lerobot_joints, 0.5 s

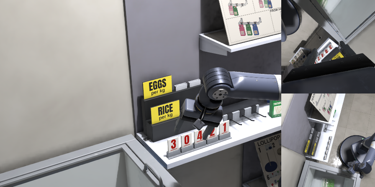R joints -35 -5 83 -25 87 -81, 379 108 225, 43 -22 -88, 84 44 31, 79. Torso joints 327. Base. Camera -35 1196 914, 42 -80 -43, -90 -44 -7
{"j1.pos": -34.9, "j2.pos": -5.2, "j3.pos": 83.5, "j4.pos": -25.2, "j5.pos": 87.3, "j6.pos": -81.1, "grip.pos": 72, "t1.pos": 327.0, "forward.pos": 0.0, "left.pos": 0.0, "turn_left.pos": 0.0}

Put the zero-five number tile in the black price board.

{"j1.pos": -3.9, "j2.pos": -4.6, "j3.pos": 90.0, "j4.pos": -2.0, "j5.pos": 71.3, "j6.pos": -84.3, "grip.pos": 22, "t1.pos": 326.9, "forward.pos": 0.1, "left.pos": -0.1, "turn_left.pos": 0.0}
